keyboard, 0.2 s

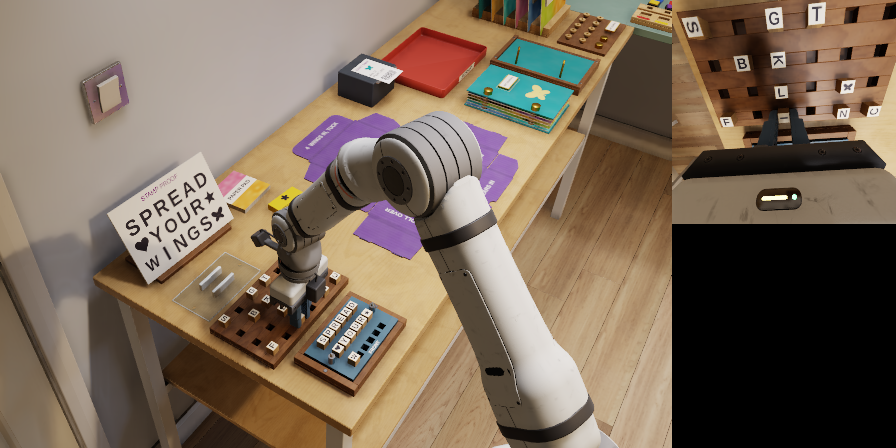R -45 960 789, -1 100 0, 54 0 84, 16. Base. Camera 993, 1 68 73, 100 -2 0

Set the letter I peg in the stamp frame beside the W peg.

> x16
